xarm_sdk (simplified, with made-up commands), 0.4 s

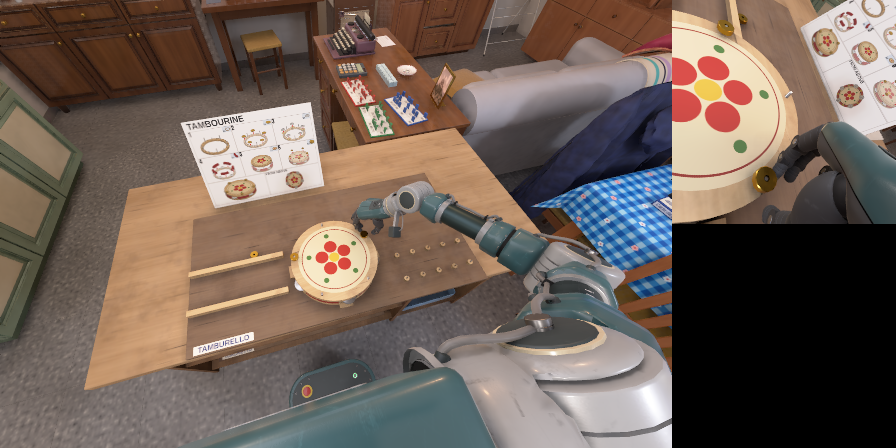R 496 -229 77, -1 -2 -100, 63 78 -2, 29, tips 15 24 124, 23 66 125, 7 69 125, -10 40 66, -21 39 60. Base. Camera 123 -27 762, 52 -14 -85, -27 -96 0
arm.set_servo_cartesian([496.3, -229.5, 76.8, -178.9, 0.2, 141.3])
arm.set_gripper_position(255)
arm.move_thumb(15.1, 24.1, 124.3)
arm.move_index(23.2, 66.2, 124.6)
arm.move_middle(6.6, 69.5, 125.1)
arm.move_ring(-9.6, 40.1, 66.2)
arm.move_little(-21.3, 39.3, 59.7)
base.move(0.0, 0.0, 0.0)

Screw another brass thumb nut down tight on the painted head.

arm.set_servo_cartesian([499.0, -230.2, 79.5, -179.9, -0.1, 191.5])
arm.set_gripper_position(249)
arm.move_thumb(14.3, 24.0, 124.3)
arm.move_index(24.6, 65.5, 124.7)
arm.move_middle(6.6, 69.9, 125.2)
arm.move_ring(-9.6, 40.2, 65.8)
arm.move_little(-21.1, 39.3, 59.1)
base.move(-0.7, 0.8, 0.0)
